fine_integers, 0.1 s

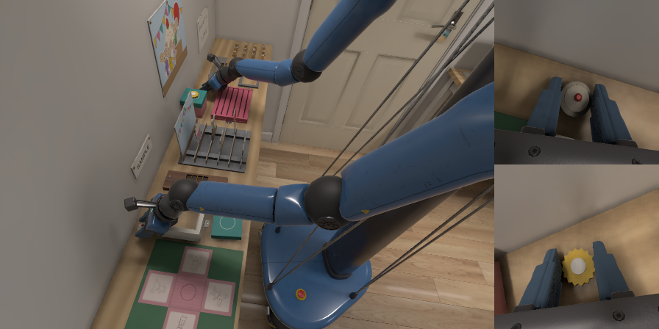R 524 -595 17, 66 -31 -69, -42 -91 0, 37. L 655 70 26, 60 -3 -80, -5 -100 0, 34. Base. Camera 434 403 724, -9 -62 -78, -100 6 7
52376,-59532,1696,26737,-5938,11552,3682,65530,6989,2560,29647,-676,9942,3391,0,0,0

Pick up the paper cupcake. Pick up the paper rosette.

52359,-59563,1708,26734,-5940,11548,3648,65550,6985,2616,29640,-668,9940,2391,-10,-11,0
